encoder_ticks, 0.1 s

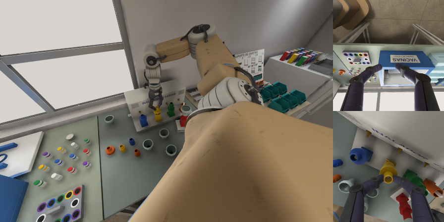R joints 117 65 -131 98 -72 9 -138, 348 -479 136, -1 0 -100, -20 -98 0, 15, tips 0 -17 145, 0 15 145. L joints 104 74 -94 114 -72 2 11, 411 380 222, 36 -22 -91, 52 85 0, 30, tips 0 24 146, 0 -23 146. Torso joints 560. Base. Head -61 45. Camera 56 -71 611, 34 -61 -71, -88 -48 0
3376,2782,557,3160,1232,2148,479,15,0,-17,145,0,15,145,3228,2887,977,3350,1233,2074,2170,30,0,24,146,0,-23,146,560,0,0,2048,1351,2565

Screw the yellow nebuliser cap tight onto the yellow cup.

3366,2784,555,3157,1242,2144,476,0,0,3,136,0,-15,130,3228,2887,977,3350,1233,2074,2170,30,0,24,146,0,-22,146,560,0,0,2048,1352,2565
